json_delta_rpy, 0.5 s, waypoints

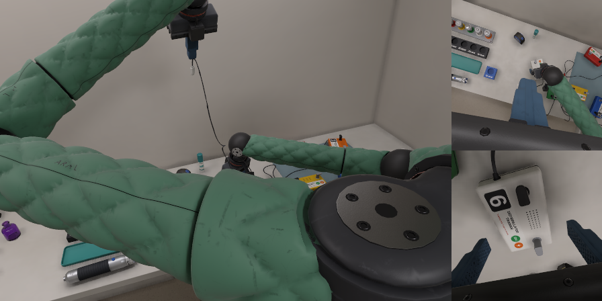R 886 183 67, 26 15 -96, -49 87 0, 102. L 746 291 627, 49 4 -87, 10 -100 0, 0. Camera -66 406 845, 82 -18 -54, -26 -96 -8

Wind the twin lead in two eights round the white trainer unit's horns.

{"right": {"position": {"x": 2.1, "y": 0.0, "z": -42.5}, "rotation": {"roll": -0.2, "pitch": -0.4, "yaw": 0.5}}, "left": {"position": {"x": -0.2, "y": 2.6, "z": -0.1}, "rotation": {"roll": -0.1, "pitch": 0.0, "yaw": 0.0}}}
